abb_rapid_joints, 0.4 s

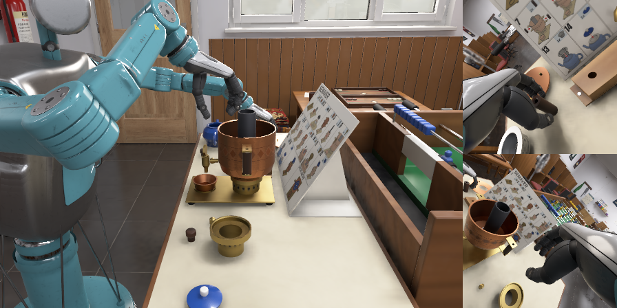R joints 115 40 -67 115 74 -89 54, 540 -110 307, 8 4 -100, 94 34 8, 37, tips 15 21 124, 24 73 125, 7 73 125. L joints 78 59 -67 77 63 -47 21, 673 426 40, 6 0 -100, -100 0 -6, 36, tips 15 -21 124, 24 -72 125, 6 -72 125. Torso joints 153. Base. Camera 592 -862 529, -3 92 -40, 100 3 -1
T_ROB_R: MoveAbsJ [114.7,39.5,-66.6,115.1,73.8,-89.1,54.2], vmax, fine, tool0;
T_ROB_R: g_MoveTo 37.4;
T_ROB_R: Set_thumb [15.1,20.6,124.1];
T_ROB_R: Set_index [24.2,73.3,124.8];
T_ROB_R: Set_middle [6.6,72.7,124.8];
T_ROB_L: MoveAbsJ [78.3,59.3,-66.9,76.7,63.4,-46.7,20.7], vmax, fine, tool0;
T_ROB_L: g_MoveTo 36.2;
T_ROB_L: Set_thumb [14.5,-21.0,124.0];
T_ROB_L: Set_index [23.5,-72.2,124.9];
T_ROB_L: Set_middle [6.3,-72.1,125.3];
Set_torso [153.2];
Set_base [0.0,0.0,0.0];

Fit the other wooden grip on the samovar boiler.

T_ROB_R: g_MoveTo 37.5;
T_ROB_R: Set_thumb [15.3,20.9,124.1];
T_ROB_R: Set_index [24.2,73.4,124.8];
T_ROB_L: MoveAbsJ [78.1,59.2,-66.9,76.6,63.3,-46.4,20.8], vmax, fine, tool0;
T_ROB_L: g_MoveTo 34.1;
T_ROB_L: Set_thumb [15.1,-23.4,124.0];
T_ROB_L: Set_index [23.5,-70.2,124.8];
T_ROB_L: Set_middle [6.3,-69.2,125.3];
Set_base [-0.1,0.0,0.0];
